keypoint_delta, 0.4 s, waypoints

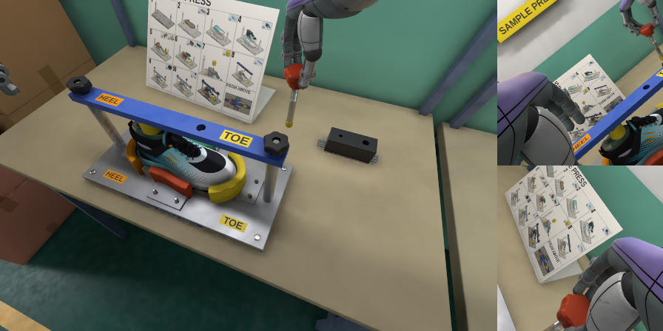R 77 207 335, 0 100 1, -22 -1 98, 38, tips 14 19 124, 21 72 125, 3 73 126, -13 66 121. L -310 174 207, 19 94 28, -54 34 -77, 55, tips 15 -12 125, 21 -82 126, 4 -82 125, -13 -82 122. Base. Head 0 54. Camera 491, 0 81 58, 100 0 0

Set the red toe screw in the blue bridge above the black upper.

R407459478504501518490501481t504527493i499481495m501490497r500500500 L500500500502499503497502496t500500500i499499500m500499500r500500500 B500500500
